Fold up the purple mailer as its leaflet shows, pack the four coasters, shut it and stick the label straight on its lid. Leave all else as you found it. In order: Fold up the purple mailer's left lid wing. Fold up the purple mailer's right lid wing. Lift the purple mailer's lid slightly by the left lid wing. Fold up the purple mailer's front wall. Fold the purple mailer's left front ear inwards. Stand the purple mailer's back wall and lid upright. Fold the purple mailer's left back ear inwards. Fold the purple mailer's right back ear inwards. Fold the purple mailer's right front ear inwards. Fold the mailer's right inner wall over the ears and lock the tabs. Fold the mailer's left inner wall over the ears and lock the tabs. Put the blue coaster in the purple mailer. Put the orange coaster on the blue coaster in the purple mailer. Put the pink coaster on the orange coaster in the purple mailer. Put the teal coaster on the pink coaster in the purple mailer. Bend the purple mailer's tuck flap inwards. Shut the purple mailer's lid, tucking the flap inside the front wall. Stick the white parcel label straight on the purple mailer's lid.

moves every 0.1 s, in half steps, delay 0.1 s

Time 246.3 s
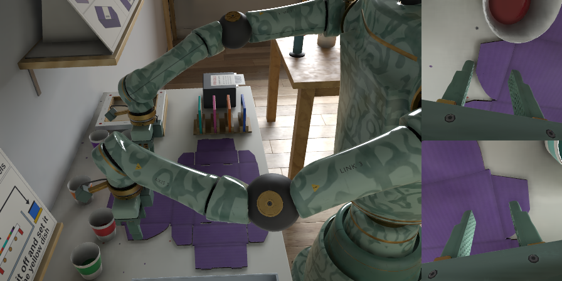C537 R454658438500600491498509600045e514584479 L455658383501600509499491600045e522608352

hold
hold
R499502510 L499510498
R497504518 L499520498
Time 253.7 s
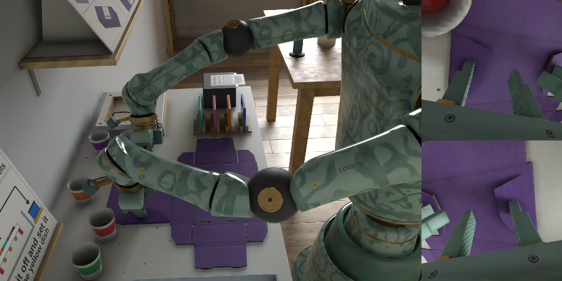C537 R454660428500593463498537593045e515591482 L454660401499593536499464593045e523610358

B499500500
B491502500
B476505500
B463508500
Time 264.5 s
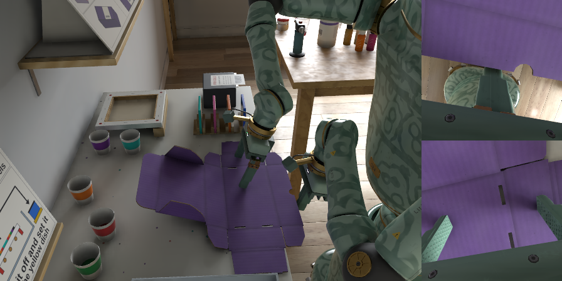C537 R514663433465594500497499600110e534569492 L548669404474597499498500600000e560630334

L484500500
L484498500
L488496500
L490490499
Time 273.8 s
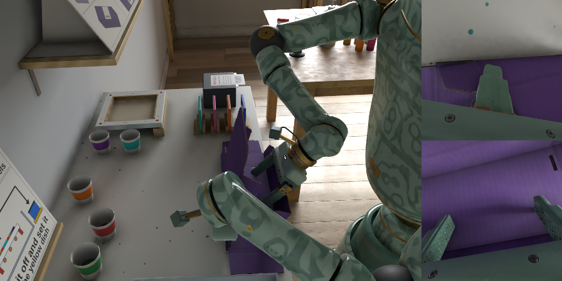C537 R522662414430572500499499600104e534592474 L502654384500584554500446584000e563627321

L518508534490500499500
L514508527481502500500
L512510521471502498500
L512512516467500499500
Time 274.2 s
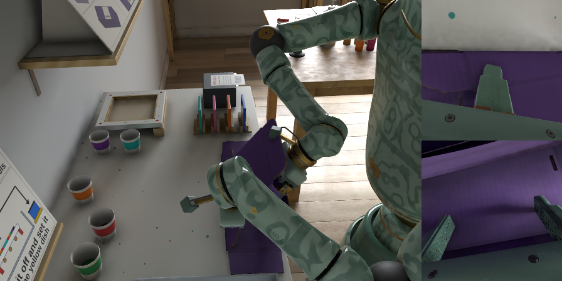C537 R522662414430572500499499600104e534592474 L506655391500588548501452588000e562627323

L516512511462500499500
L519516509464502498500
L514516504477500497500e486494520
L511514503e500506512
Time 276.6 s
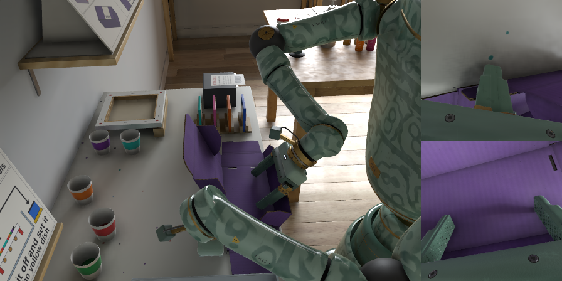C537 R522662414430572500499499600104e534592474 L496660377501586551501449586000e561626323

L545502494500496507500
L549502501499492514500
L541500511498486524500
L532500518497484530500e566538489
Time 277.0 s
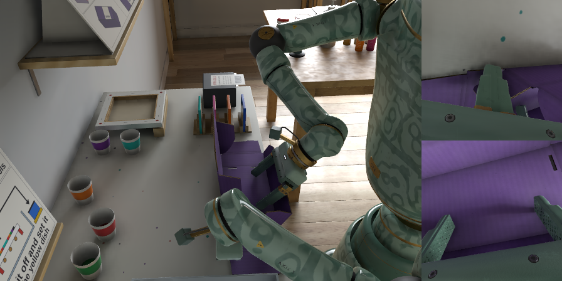C537 R522662414430572500499499600104e534592474 L504661376493587549500451587000e569629316

L522500522493484532500
L515502526488484530500
L508500530488484530500
L500500539490488527500
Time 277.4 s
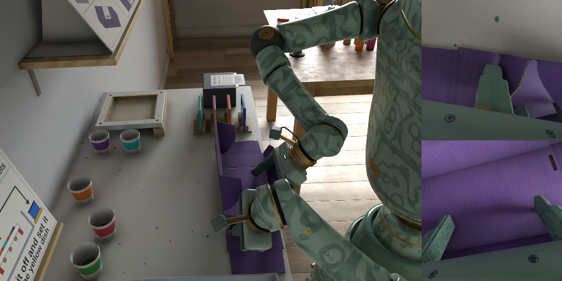C537 R522662414430572500499499600104e534592474 L509661380467585542501456590000e581637316

L492500549492490521500
L482498552496494514500
L473500549500498507500
L476500530
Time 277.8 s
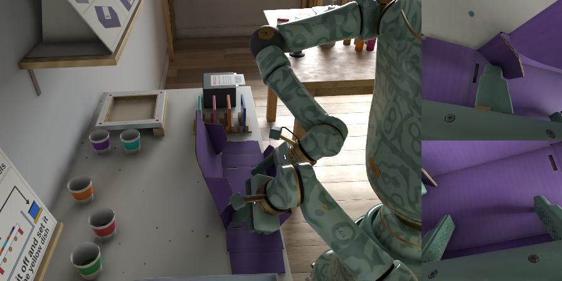C537 R522662414430572500499499600104e534592473 L508660389451580534500461592000e583642324

L488496512
L504478495
L518452483
L521438476499504498500
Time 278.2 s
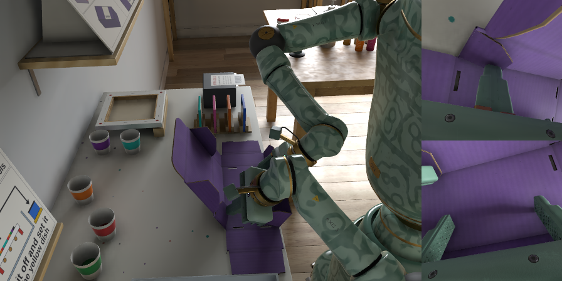C537 R522662414430572500499499600104e534592473 L506658393450580534501461592000e580642327

L518440475497512495500
L515456482495522491500
L514474485495530487500
L512486486494534485500
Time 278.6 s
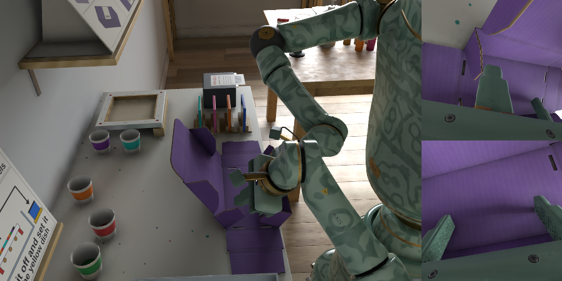C537 R522662414430572500499499600104e534592474 L510646388455582537507463592000e576637321

L512490486492536486500e473470481
L513490487492536486500e475470485
L513490487494536485500e473468486
L512488486494536485500
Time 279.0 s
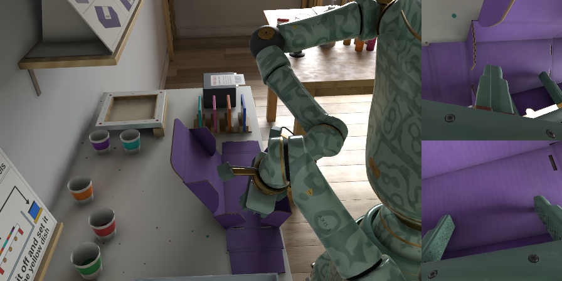C537 R522662414430572500499499600104e534592474 L513643386474587541528466590000e570630317

L512488486494536485500
L512488486492534486500
L514490485492534486500
L509492488495524491500
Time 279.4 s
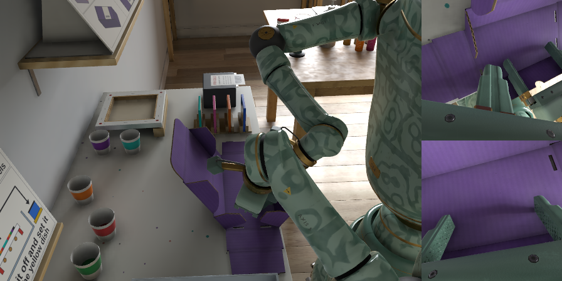C537 R522662414430572500499499600104e534592474 L516641383494591541547466582000e564623314

L501496495500510496500
hold
hold
hold
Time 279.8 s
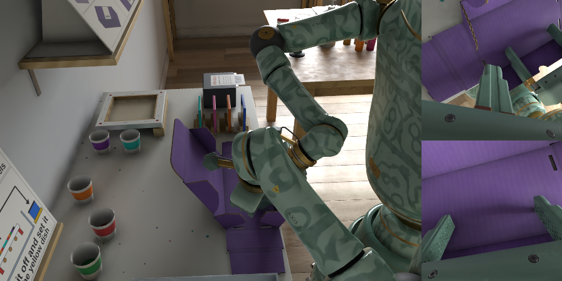C537 R522662414430572500499499600104e534592474 L518639381502592540554466577000e562619313

hold
R500516488498502480500e505522516 L500506493499524510540e508512505
R502516476497500464500e505522520 L504512486499550522540
R506516466498498457500e502510511 L504514484499560526540
R508516463498498457500 L502512480500560528540
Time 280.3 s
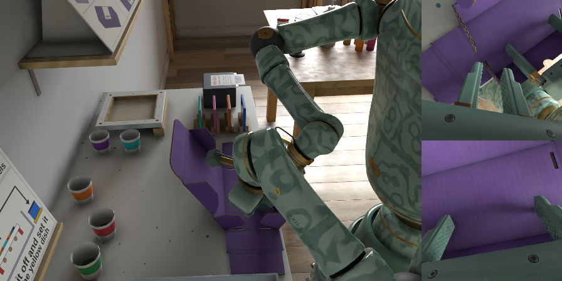C537 R522662412439579500499499600104e534593476 L518640380502592539570471566039e563622314

R508516463498498457500 L502512480500558528540
R508514467497496460500 L505512481499558526532e519522505
R507512477498498473500 L503512482499558526500e519524509
L503512485498556524500e518522508
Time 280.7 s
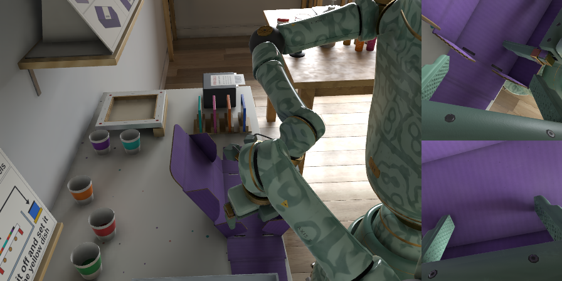C537 R523663406462592500498499600104e534593475 L519643376500593538593486534104e567626314

L503508489499534517500
L502502496499512505500
L500500500500502500500
hold
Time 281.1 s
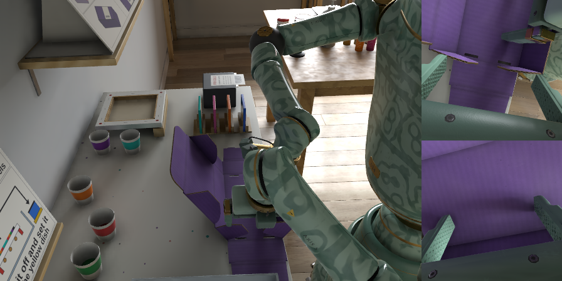C537 R524663404469595500498499600104e534593474 L520645373499593537600500502110e570629315

hold
R506510490
R509510481497504499500
R509510483 L499500498
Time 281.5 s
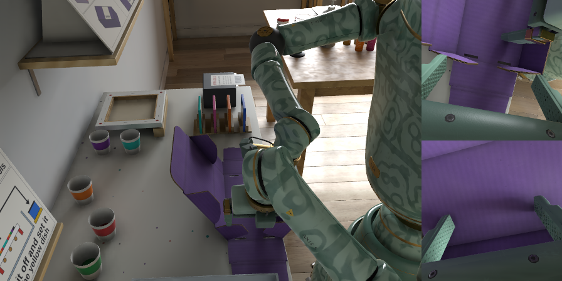C537 R524663404468595500498499600104e534593473 L519645374499593537600500502110e570629315

hold
hold
hold
L498514501
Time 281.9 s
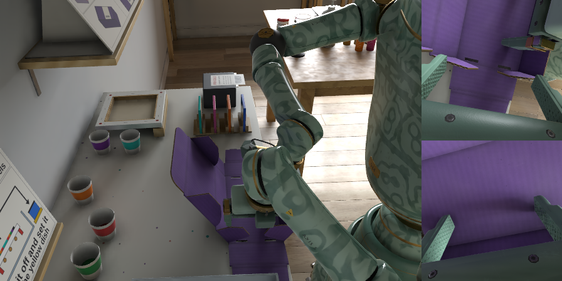C537 R525663402468595501500499600104e534593471 L519645374499593537600500502110e570629315

L498528501
L497534502500502500500
L497532502
L501526502
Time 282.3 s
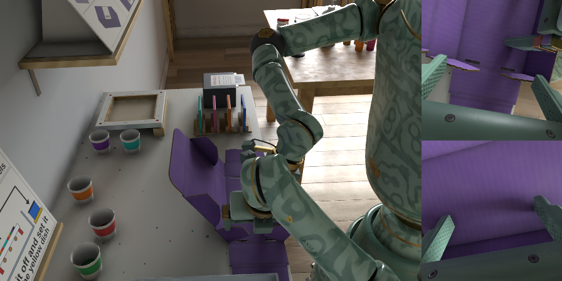C537 R525663402468595501500499600104e534593471 L519649374499593538600500502110e572632317

R502510496498500497500
hold
hold
L500532500497500499460
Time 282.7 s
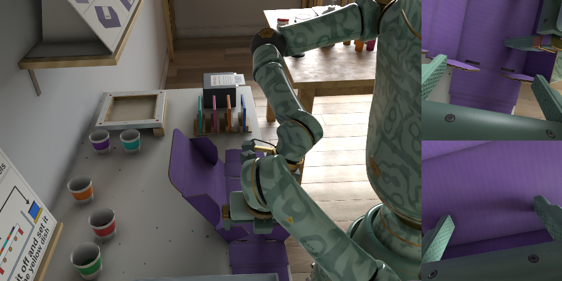C537 R525663402468595501500499600104e534593471 L519649374499592538600501501110e572632318

R501504502497500499500 L501536502497500499460e514522520
R493478527499498505500 L501536502496500498460e514522520
R484452551497498511500 L500530500496500498481
R485458541498500508500
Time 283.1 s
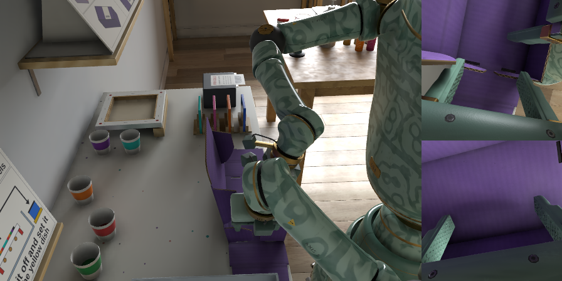C537 R524660406465594500499499600104e534591474 L519651374498592538600501501055e573634319

R493482516
L500520500498500497500
R497500499500500500500
hold
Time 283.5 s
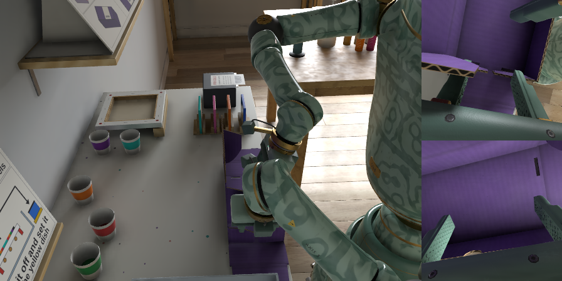C537 R523656410463593499499500600104e533587479 L519651374498592538600501501053e573634319

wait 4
R496502498
hold
hold
hold
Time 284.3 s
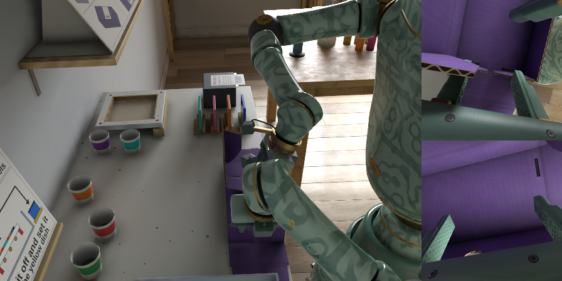C537 R522656410463593499499500600104e533587479 L519651374498592538600501501053e573634319

R496504533494500497460 L498522501
R493504567487500494460 L498524501
R489506583483500491460 L498526501
R488506582483500491460
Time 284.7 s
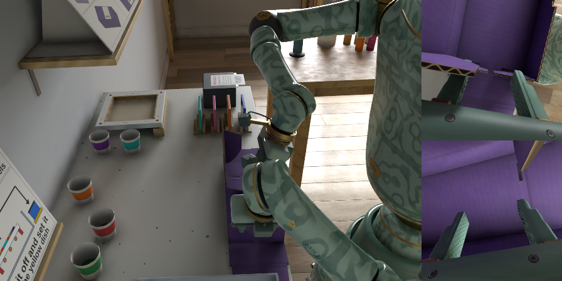C537 R522656419465594493499507600053e535588489 L519651374498592538600502501052e573634319

R487508580484500489460
R480508579485498486475
R464510581486496480500
R453512577488496477500
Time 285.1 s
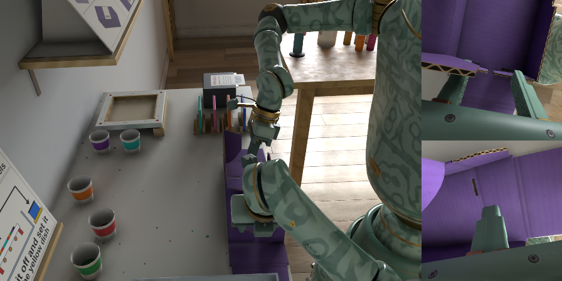C537 R519657436474595482499519598000e544591513 L519651374498592539600502501052e574634319

R450510557490496478500
R449506532492496482500
R434504514487494482500
R418502499483492480500
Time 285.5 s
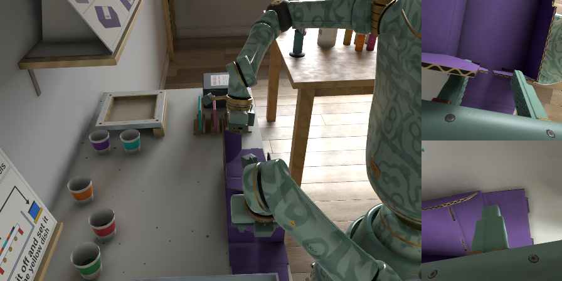C537 R510659447488596474500526597000e550590523 L519651374498592538600502501052e574634319

R431502494484494484500
R457502486488496491500
R479506468486498496500
R489510451483500499500
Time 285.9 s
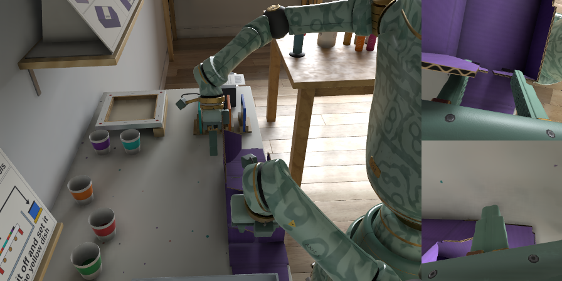C537 R497659445500593462499538592000e546593517 L519651374498592539600502501052e574634319

R495512447481502500500
R496508454484500500500
R500506472490500499500
R507504491496500500500
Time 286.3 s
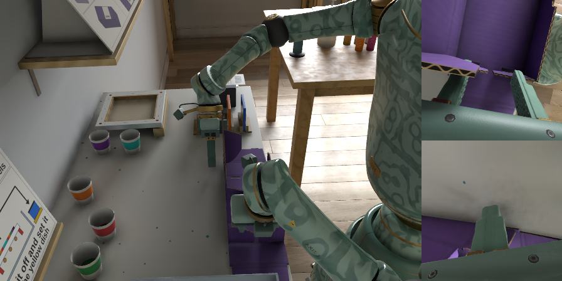C537 R496661435501587451499549587000e545598512 L519651374498592539600502501052e574634319

R523502507
R538502513500502504500
R545502506501508513500
R546502496501514521500
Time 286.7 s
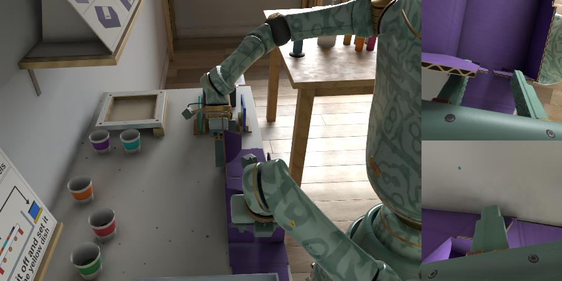C537 R501661436499587450499550587000e548599516 L519651374498592539600502501052e574634319

R539502487504516526500
R527502479507516531500
R518502475509516532500
R512502472511516531500
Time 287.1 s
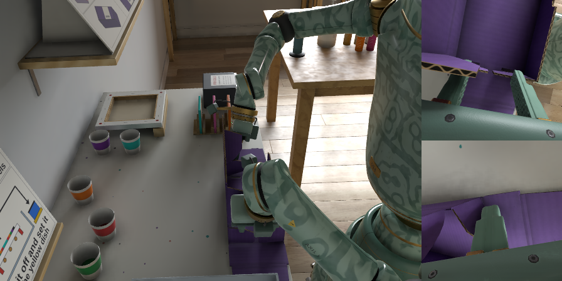C537 R509661434477586454499547588000e552599522 L519651374498592539600501501052e574634319

R504502463511516531500
R496500454509512527500
R483500447506508518500
R472500449
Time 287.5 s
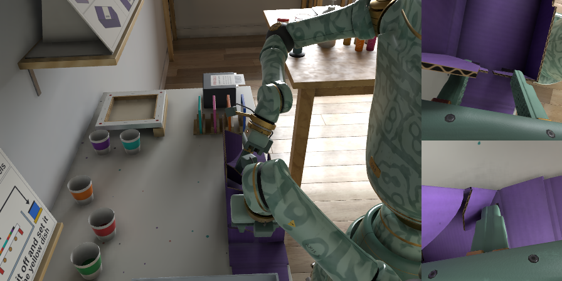C537 R511661425452580465499540592000e550606516 L519651374498592538600501501052e573634319

R474502464e478500462
R483500482500500500500
R493490500
R503472510
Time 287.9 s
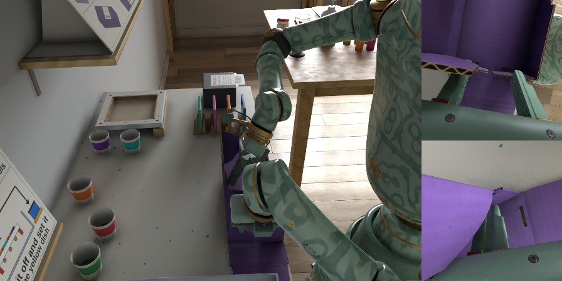C537 R507661419451580466500539592000e546607508 L519651374498592539600501502052e573634319

R514444520
R518424527
R513446518
R504482507
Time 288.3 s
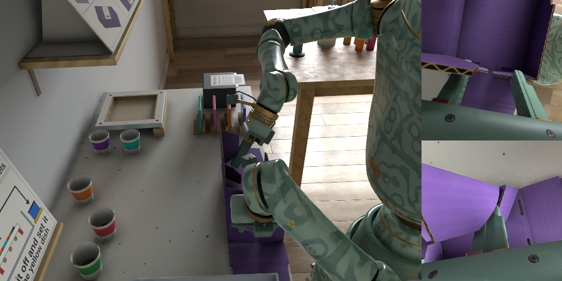C537 R510648423450579465499540592000e546601513 L519651374498592539600502501052e573634319

hold
R496500500
R497500499
R523502507501496490500
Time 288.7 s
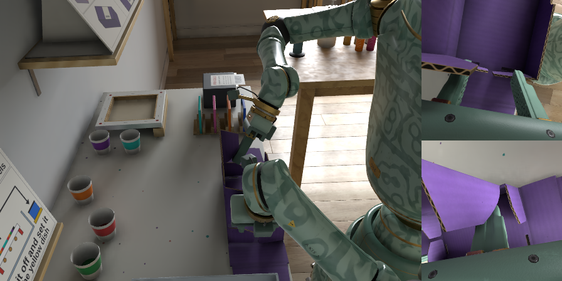C537 R511647423450580466500539592000e546600514 L519651374498592539600502501052e573634319

R560502518502490476500e509476527
R581502527502486468500e514470536
R589504529503486466500
R586504528502486464500
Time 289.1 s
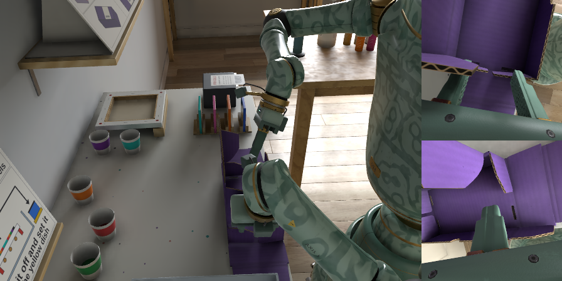C537 R521647427464586464499539592000e548596518 L519651374498592539600502501052e574634319

R584504527503486466500
R564504522503488473500
R538508513501492483500
R517526506501496490500
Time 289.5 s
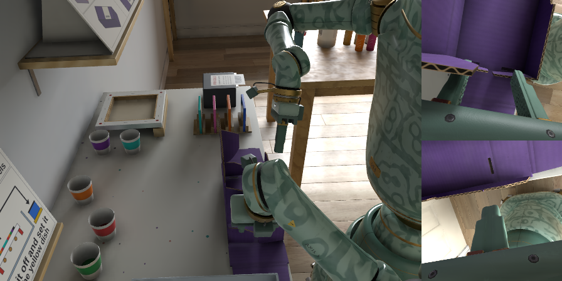C537 R539647432487592463499538593000e552593524 L519651374498592539600501501052e574634319

R504546502
R497554502
R497554502
R497540502
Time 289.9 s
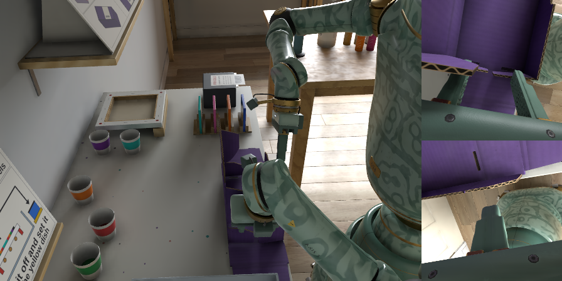C537 R541657433492592463499537593000e554597525 L519651374498592539600501501052e574634319

R495522503
R482508508
R466504518
R451502515
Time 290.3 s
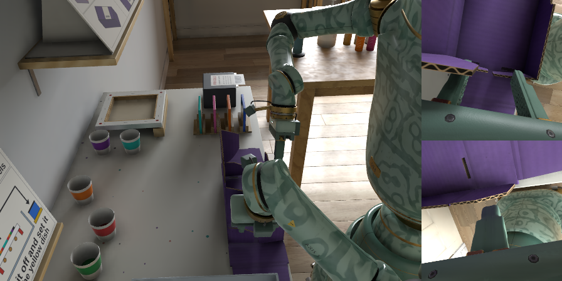C537 R539661435492592463499537593000e555600525 L519651374498592539600501501052e573634319

R443500506
R446500490
R451500480
R462500467
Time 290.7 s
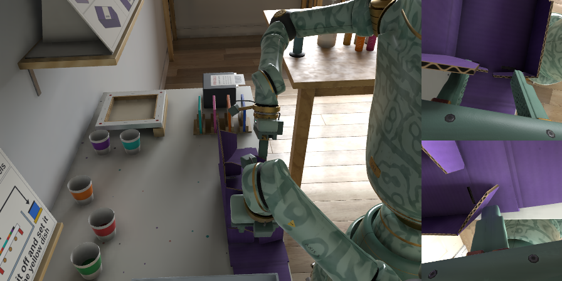C537 R528661435492592463499537593000e554599524 L519651374498592538600501501052e573634319

R472500456
R485500451
R500500444
R515502451
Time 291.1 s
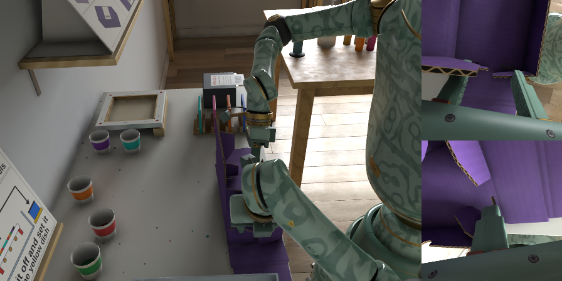C537 R523661427492593463499537593000e548600517 L518651374498592538600501501052e573634319

R527502459
R524500470
R516500484
R504492495
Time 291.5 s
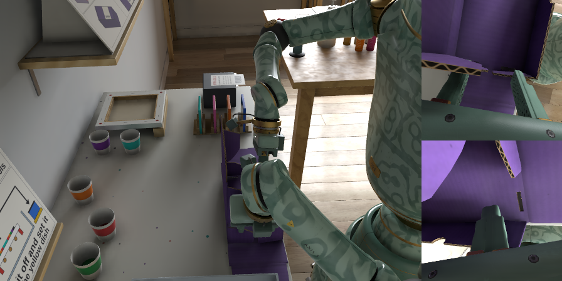C537 R527661419491592463499537593000e545601510 L518651374499592539600501501053e573634319

R494478506
R482452517
R476426526
R482438520
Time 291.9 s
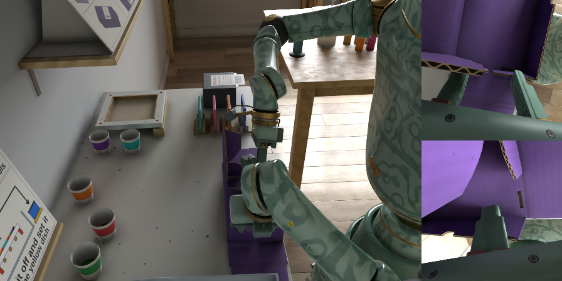C537 R525654421491592463499537593000e545598511 L518651374499592539600501501052e573634319

R491472508
hold
hold
hold
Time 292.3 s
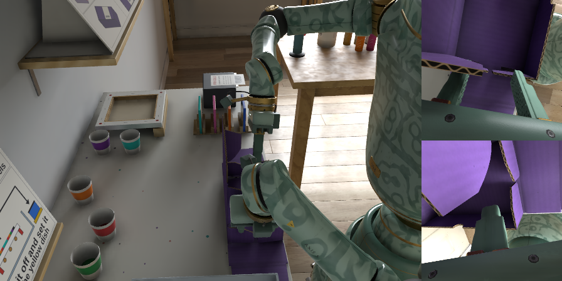C537 R524647423492592463499537593000e544592514 L518651374499592539600501501052e573634319

R487500540518498494540
R474498582534496491540
R470496594539496491540
R474498585536496490520
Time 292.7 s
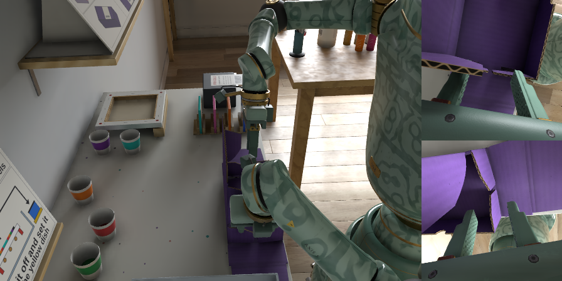C537 R521647434496597477499523597055e544588515 L518651374499592539600501501052e573634320

R482510564526498494500
R489528544516500495500
R493558539
R496578540
